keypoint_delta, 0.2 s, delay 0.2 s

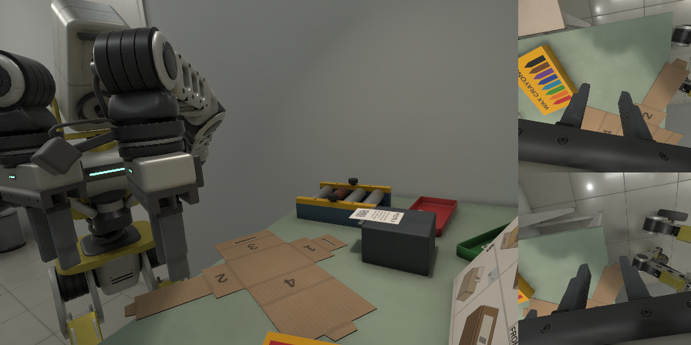R -268 154 333, 0 100 0, -86 0 52, 39. L -113 155 295, 0 100 0, -54 0 84, 39. Base. Camera 301, -2 21 98, 100 9 0

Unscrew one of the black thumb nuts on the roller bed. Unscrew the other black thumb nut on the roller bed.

R501500501 L500500501 B529503617
